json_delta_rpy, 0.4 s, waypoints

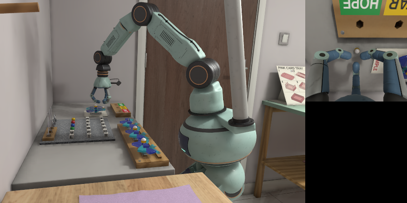R 403 -350 29, 1 0 -100, 38 93 0, 23, tips 0 -21 131, 17 9 131, -16 9 131. Base. Camera 333 1022 314, -15 -97 -19, -99 14 4

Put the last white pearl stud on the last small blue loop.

{"arm": {"position": {"x": -3.4, "y": 2.6, "z": -17.0}, "rotation": {"roll": -0.1, "pitch": -0.2, "yaw": -3.1}, "grip": 0.18, "thumb": {"thumb_x": 0.0, "thumb_y": -0.2, "thumb_z": 0.6}, "index": {"index_x": 1.8, "index_y": 0.9, "index_z": 1.6}, "middle": {"middle_x": -1.8, "middle_y": 0.9, "middle_z": 1.4}}, "base": {"forward": -0.2, "left": 0.0, "turn_left": 0.0}}
